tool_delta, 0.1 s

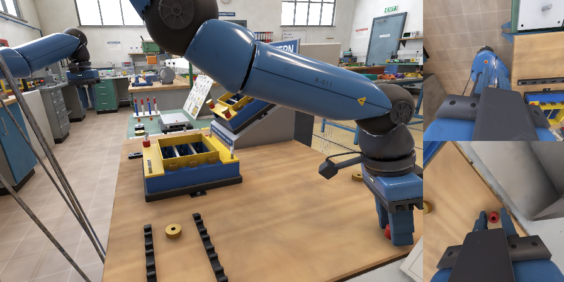R 312 295 324, 27 96 -6, -20 0 -98, 32. L -466 139 854, 1 100 1, 100 -1 5, 22. Base. Camera 313, -1 34 94, 100 4 0

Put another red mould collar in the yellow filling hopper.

R500500500500500500468 L500500500 B500500500
